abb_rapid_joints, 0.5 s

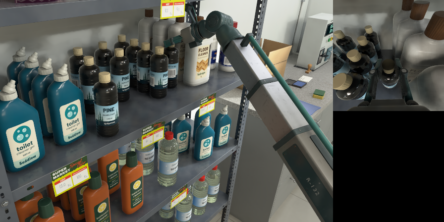R joints 19 121 146 146 21 -61 -20, 864 -204 1451, 89 3 -45, 3 -100 0, 29. Torso joints 680. Base. Camera 107 663 1756, 59 -66 -46, -74 -68 3
MoveAbsJ [19.0,120.8,145.9,145.9,21.2,-61.1,-20.3], vmax, fine, tool0;
g_MoveTo 29.4;
Set_torso [679.9];
Set_base [0.0,0.0,0.0];

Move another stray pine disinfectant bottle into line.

MoveAbsJ [19.0,121.5,148.4,148.4,21.1,-61.7,-20.0], vmax, fine, tool0;
g_MoveTo 0.0;
